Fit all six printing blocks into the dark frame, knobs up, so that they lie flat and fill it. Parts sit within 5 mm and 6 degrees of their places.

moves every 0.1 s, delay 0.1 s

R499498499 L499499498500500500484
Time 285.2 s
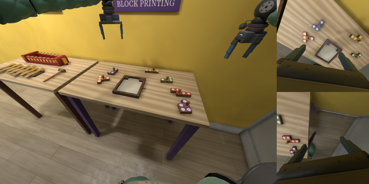C541 R642552384500600500599500512110e689536273 L457536427500600500599500512110e377498329

L498501499500498500500
L497505501500496500467
L494518505500489500500
L490533510500479500474
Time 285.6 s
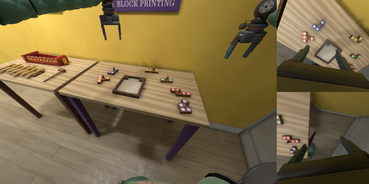C541 R642552384500600500599500512110e689535274 L456539429500600500598500520077e377500330

L485544515500469500500e502518509
L482550518501463500483e503519510
L481550519501460500500e504520511
L482551519500460500500e506523513
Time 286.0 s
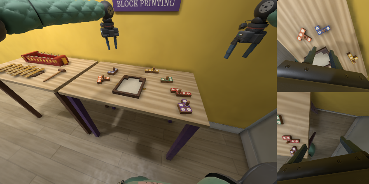C541 R642552384500600500599500512110e689535273 L449559436500600500576500564044e376506332

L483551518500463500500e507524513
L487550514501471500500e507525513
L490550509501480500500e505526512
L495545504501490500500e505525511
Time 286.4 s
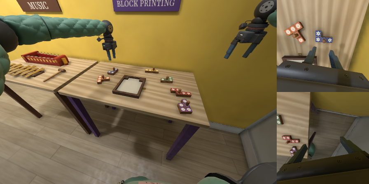C541 R642552384500600500599500512110e689536273 L444581442500600500542500591044e376515335

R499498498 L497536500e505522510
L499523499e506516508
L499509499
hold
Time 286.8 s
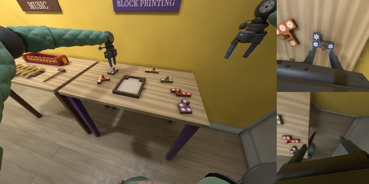C541 R642552384500600500599500512110e689536273 L443593443500600500539500592044e375520336

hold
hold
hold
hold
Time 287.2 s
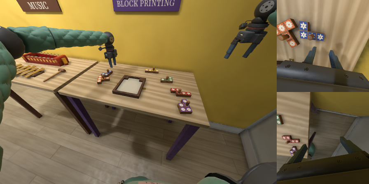C541 R642552384500600500599500512110e689536273 L443593443500600500539500592044e375520336

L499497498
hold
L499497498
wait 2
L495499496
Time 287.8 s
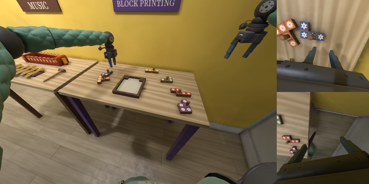C541 R642552384500600500599500512110e689536273 L443592443500600500539500592044e375520336

L489499491
L479499484
L472501480
L474508481
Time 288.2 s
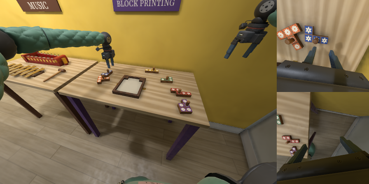C541 R642552384500600500599500512110e689536273 L436593437500600500539500592044e366520331

L484515488e492508497
L493519494
L498519498499500500492
L499513499
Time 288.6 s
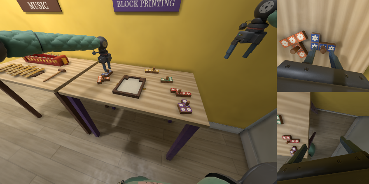C541 R642552384500600500599500512110e689536273 L432601434500600500539500592044e363523329

L499507499500500500460
L499501498501500500464
L499500498
hold
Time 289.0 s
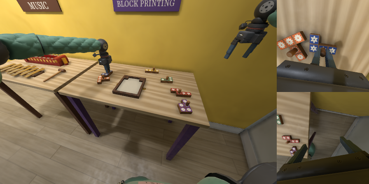C541 R642552384500600500599500512110e689536273 L432603434500600500539500592017e363524329

L499499499
L500493498500502500500
L502485496500506500500
L506473492500516500500e505492501
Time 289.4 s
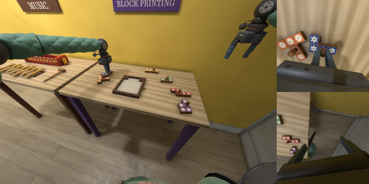C541 R642552384500600500599500512110e689536273 L432600433500600500543500590017e362523329

L511467488500525500500e506489501
L515474485500533500500e504495501
L516488483500538500500e503505504
L516497483499541499500e503508505
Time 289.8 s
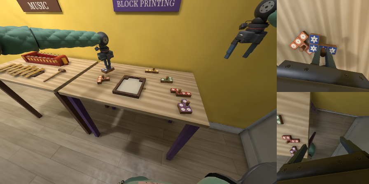C541 R642552384500600500599500512110e689536273 L438591428499600500578500563017e361519328

L517499483499541500500e504507505
L518498482500542500500e504507505
L518498481500542500500e504508505
L517498481500542499500e504509506
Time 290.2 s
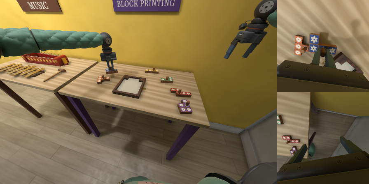C541 R642552384500600500599500512110e689536273 L445591421500600500600500508017e361521327

L518498482500541500500e505508506
L517499483500540500500e505507506
L517499482500541500500e505508506
L517499481499542500500e506506506
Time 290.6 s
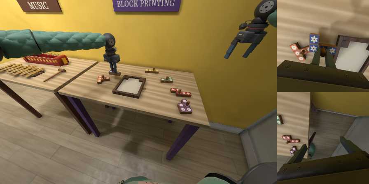C541 R642552384500600500599500512110e689536273 L453591414500600500587500450017e361523328

L517499481499541500500e507507507
L518498483500541499500e507507507
L518498482500542499500e507507507
L517498482500541500500e507508507
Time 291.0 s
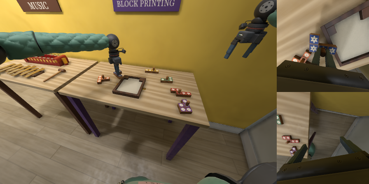C541 R642552384500600500599500512110e689536273 L461591407500600500543500410017e361524329

L517498482500540500500e507507507
L517499483500541500500e508508508
L516499483500539500500e508508508
L513500486500532500500e507508507
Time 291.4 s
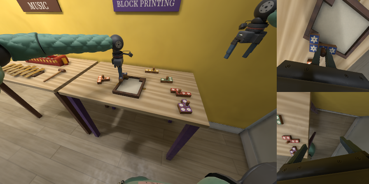C541 R642552384500600500599500512110e689536273 L468591400500600500486500401017e363526330

L509501489500523499500e507506506
L505506493500513499500
L501509497500506500500
L499507499
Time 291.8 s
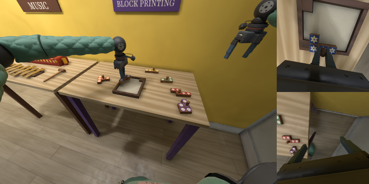C541 R642552384500600500599500512110e689536274 L471593398500600500464500407017e363528331

L499504499
hold
hold
hold
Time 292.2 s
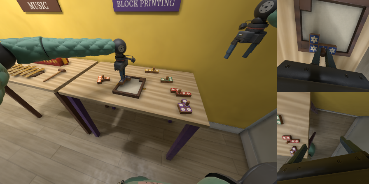C541 R642552384500600500599500512110e689536273 L471595397500600500464500407017e363529331

L499499500
L499502500
L499507501
L498510501
L498508501
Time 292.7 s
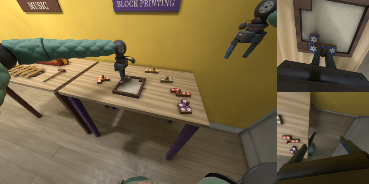C541 R642552384500600500599500512110e689536274 L471598398500600500464499407017e363530332

L498505500500500500513
hold
hold
hold
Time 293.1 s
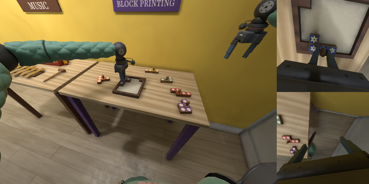C541 R642552384500600500599500512110e689536274 L470600398500600500464499407030e363531332

L499498499
L499492499
L498484499501500500507
L493476501e500491498
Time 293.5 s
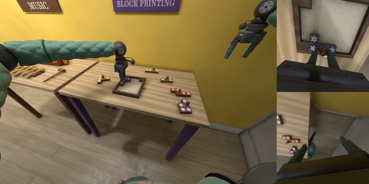C541 R642552384500600500599500512110e689536273 L470597398500600500464500407037e363530331

L484472504500500500507e496490495
L467480508e487497490
L451491513e479503485
L440498516e475508482
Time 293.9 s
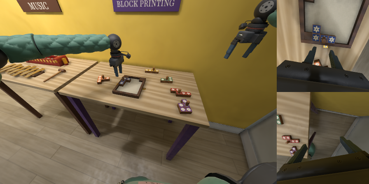C541 R642552384500600500599500512110e689536274 L458589402500600500464500407044e356527326

L437499517e476508482
L441499516e480507484
L447499514e483507486
L462500510e490507492
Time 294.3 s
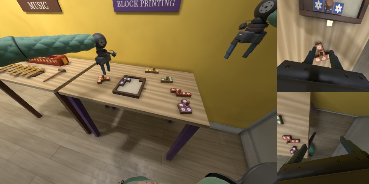C541 R642552384500600500599500512110e689536273 L434589409500600500464500407044e346530317

L478501505e496507498
L491506502e501505502
L497509500
L499507499
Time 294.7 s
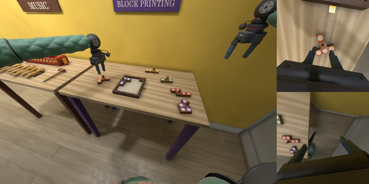C541 R642552384500600500599500512110e689536274 L428592411500600500464500407044e344531316

hold
hold
hold
L500504498
L500511499
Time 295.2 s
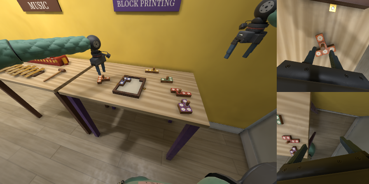C541 R642551384500600500599500512110e689536274 L428593411499600500464500407044e344532316

L499518499
L499520499500500499492
L499517499
L499510499500500500460
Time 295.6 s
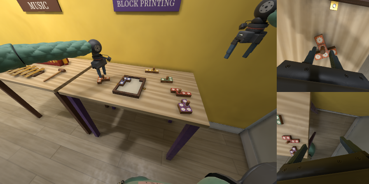C541 R642552384500600500599500512110e689536274 L428601411500600500464500407036e344536316

L499504499501500500464
hold
L499500499500500500500
L500499499
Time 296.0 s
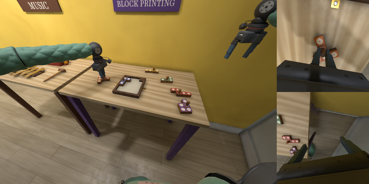C541 R642552384500600500599500512110e689536274 L428602411500600500464500407017e344536316

L501494498500499500500
L504485496500497500500e506493505
L515468490500492500500e509484506
L528456483500485500500e513478508
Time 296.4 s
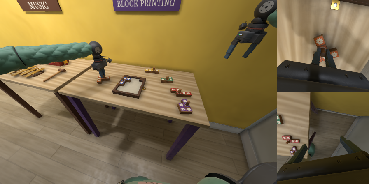C541 R642552384500600500599500512110e690536273 L429599410500600500467500406017e344533316

L543456475500478500500e518476511
L553464470500473500500e521479514
L557479467500471500500e525483518
L558491467500470500500e527487520
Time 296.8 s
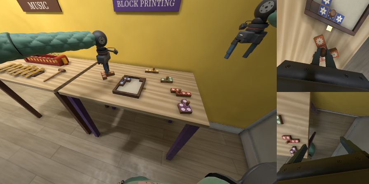C541 R642552384500600500599500512110e689536274 L448583400500600500499500400017e351523320

L558498466500469500500e530488521
L556499467500470499500e532488521
L556498467500471499500e533488521
L552499469499472499500e535489521
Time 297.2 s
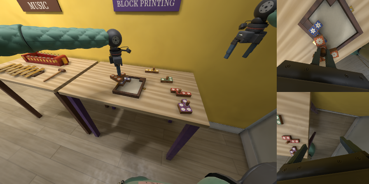C541 R642552384500600500599500512110e689535274 L472582386499600501542501409017e363516327

L543501475499477499500
L528506483500484500500
L514518490500492500500
L504527496500497499500
